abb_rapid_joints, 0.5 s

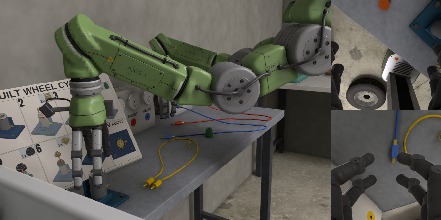R joints 8 3 47 57 125 139 -7, 538 -263 103, -2 -2 -100, -58 81 0, 30, tips 19 -23 146, 18 23 147, -18 23 147, -18 -23 146. L joints 22 15 40 63 108 162 -168, 536 378 168, 0 0 -100, 28 -96 0, 126, tips 18 74 147, 18 -74 147, -18 -74 147, -18 74 147. Torso joints 807. Base. Camera 235 976 453, 23 -94 -26, -97 -23 -4
T_ROB_R: MoveAbsJ [7.7,3.5,46.9,57.4,125.4,139.3,-7.2], vmax, fine, tool0;
T_ROB_R: g_MoveTo 30.3;
T_ROB_R: Set_thumb [18.7,-23.3,146.2];
T_ROB_R: Set_index [18.4,23.0,146.5];
T_ROB_R: Set_middle [-18.4,23.3,146.5];
T_ROB_R: Set_ring [-18.4,-23.2,146.4];
T_ROB_L: MoveAbsJ [21.7,14.7,39.7,63.2,108.0,161.6,-167.5], vmax, fine, tool0;
T_ROB_L: g_MoveTo 126.1;
T_ROB_L: Set_thumb [18.4,74.0,146.6];
T_ROB_L: Set_index [18.4,-74.1,146.5];
T_ROB_L: Set_middle [-18.4,-74.1,146.5];
T_ROB_L: Set_ring [-18.4,74.1,146.5];
Set_torso [807.2];
Set_base [0.0,0.0,0.0];

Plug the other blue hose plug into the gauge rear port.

T_ROB_R: MoveAbsJ [4.6,4.6,41.7,57.3,130.8,131.7,-9.6], vmax, fine, tool0;
T_ROB_R: g_MoveTo 29.9;
T_ROB_R: Set_thumb [18.7,-23.1,146.2];
T_ROB_R: Set_index [18.4,23.5,146.6];
T_ROB_R: Set_middle [-18.4,23.8,146.5];
T_ROB_R: Set_ring [-18.4,-23.3,147.1];
Set_base [0.1,0.0,0.0];
